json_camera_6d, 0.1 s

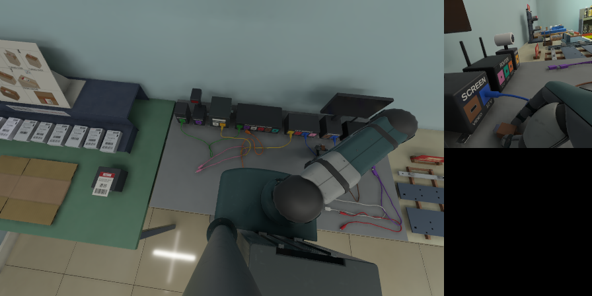R 571 9 952, 16 -47 87, 98 19 -8, 6, tips 16 31 124, 16 61 125, 7 44 63. Base. Head 9 69. Camera 903, 0 -36 -93
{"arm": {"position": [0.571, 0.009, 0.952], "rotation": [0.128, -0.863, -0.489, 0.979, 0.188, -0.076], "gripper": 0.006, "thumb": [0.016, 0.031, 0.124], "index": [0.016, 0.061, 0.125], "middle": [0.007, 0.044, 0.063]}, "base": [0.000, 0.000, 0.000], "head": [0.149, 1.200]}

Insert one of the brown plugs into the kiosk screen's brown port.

{"arm": {"position": [0.571, 0.007, 0.948], "rotation": [0.129, -0.864, -0.486, 0.980, 0.187, -0.072], "gripper": 0.000, "thumb": [0.017, 0.044, 0.120], "index": [0.018, 0.048, 0.121], "middle": [0.007, 0.045, 0.064]}, "base": [0.000, 0.000, 0.000], "head": [0.149, 1.200]}
